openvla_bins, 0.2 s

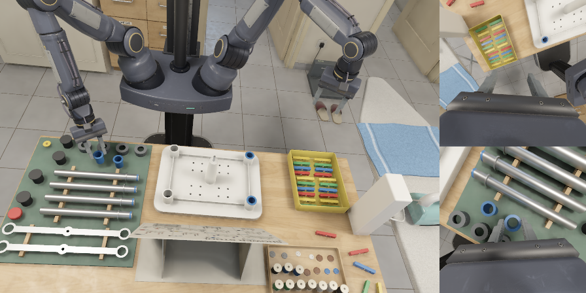R -451 24 1159, 11 84 53, -83 37 -42, 37. L 348 -135 1021, -13 60 79, -89 -42 18, 66. Base. Camera 1061, 13 -60 -79

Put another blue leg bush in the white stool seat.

137 125 113 130 129 132 50 128 127 128 128 128 128 153 128 128 128
